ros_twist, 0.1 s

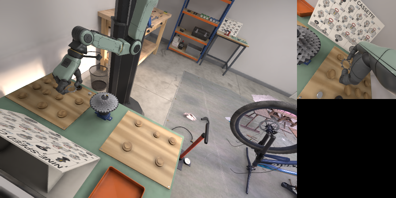R 323 -447 104, -1 2 -100, 63 -78 -2, 24, tips 22 26 129, 22 86 130, 8 53 82, -13 50 73. Base. Camera 900 -448 637, -55 48 -68, 43 87 26

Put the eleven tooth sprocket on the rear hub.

twist: {linear: {x: 0.118, y: 0.140, z: 0.127}, angular: {x: 0.05, y: 0.03, z: -0.37}}
gripper: {position: 0.009}
thumb: {thumb_x: 0.000, thumb_y: 0.000, thumb_z: 0.000}
index: {index_x: 0.000, index_y: 0.000, index_z: 0.000}
middle: {middle_x: 0.000, middle_y: 0.000, middle_z: 0.000}
ring: {ring_x: 0.000, ring_y: 0.000, ring_z: 0.000}
cmd_vel: {linear: {x: 0.000, y: 0.000}, angular: {z: 0.00}}
